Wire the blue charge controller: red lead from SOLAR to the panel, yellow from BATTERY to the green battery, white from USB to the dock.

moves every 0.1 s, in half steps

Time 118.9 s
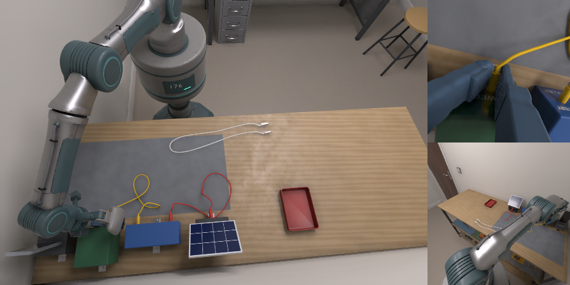C566 R416706266514599504599485509010e431609349

hold
hold
hold
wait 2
R500498500
R501498497
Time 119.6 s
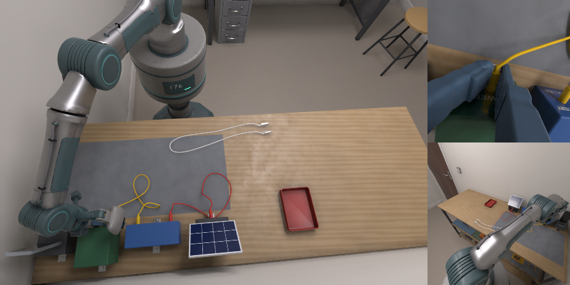C566 R416706266514599503599486509010e431606350

hold
hold
R501498502
R500498506
R501498508
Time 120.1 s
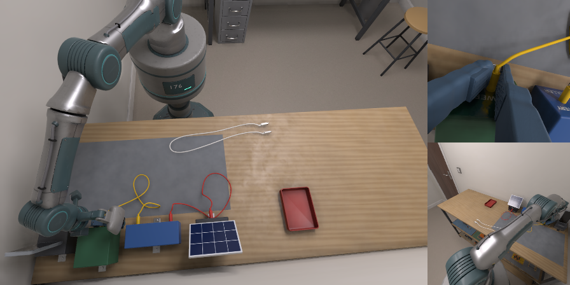C566 R416706266514599502599486509010e431606350

hold
hold
R501496504500500500500
hold
hold
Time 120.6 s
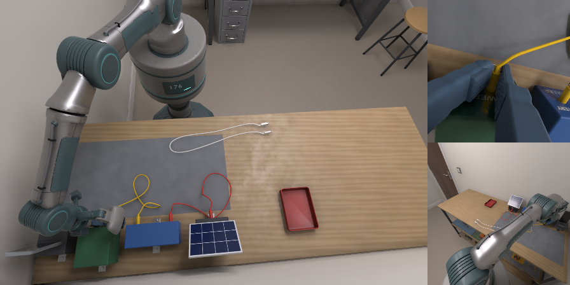C566 R416706266514599502599486509010e431605350

hold
R501496504500500500516
hold
hold
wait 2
R500496506
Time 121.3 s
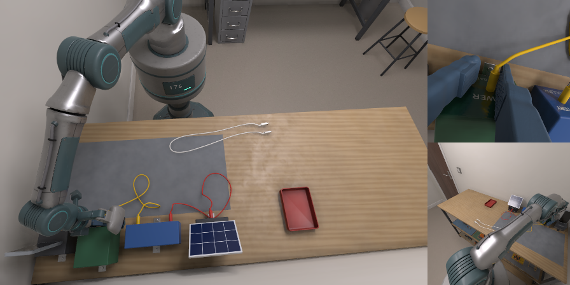C566 R416706266514599502599486509026e431605350

R500498506
R500496506
R502492506
R504478505
R504466507
